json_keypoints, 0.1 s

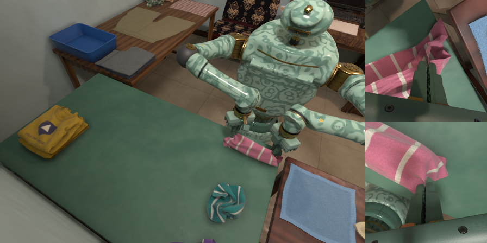R 458 -73 836, 0 0 -100, 65 -76 0, 2. L 465 111 835, 1 2 -100, 70 71 2, 2. Base. Camera 1053 -38 1541, -57 -29 -77, -49 87 3
{"right": {"points": [457.8, -73.5, 955.9, 451.1, -64.4, 835.9, 465.6, -81.4, 835.9]}, "left": {"points": [462.8, 108.4, 954.8, 472.3, 118.3, 835.1, 456.8, 102.8, 834.6]}, "base": [0.0, 0.0, 0.000]}

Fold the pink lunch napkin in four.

{"right": {"points": [462.4, -77.7, 977.3, 454.6, -67.9, 857.3, 470.8, -86.5, 857.3]}, "left": {"points": [467.4, 106.2, 977.2, 475.9, 114.4, 857.4, 461.8, 100.3, 857.1]}, "base": [0.0, 0.3, -0.001]}
